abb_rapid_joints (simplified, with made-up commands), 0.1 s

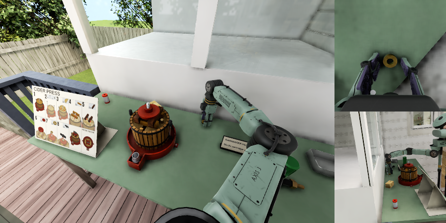R joints 33 92 -91 70 92 -90 -84, 857 19 800, 0 0 -100, 86 51 0, 54. Torso joints 614. Base. Head 22 40. Camera 235 32 1354, 71 29 -64, 38 -93 0
MoveAbsJ [33.2,92.3,-91.2,69.8,92.5,-89.5,-84.2], v10, fine, tool0;
g_MoveTo 54.0;
Set_torso [614.3];
Set_base [0.0,0.0,0.0];
Set_head [22.0,39.9];

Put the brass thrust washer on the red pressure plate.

g_MoveTo 24.0;
Set_base [0.0,0.2,0.0];
Set_head [21.9,39.9];
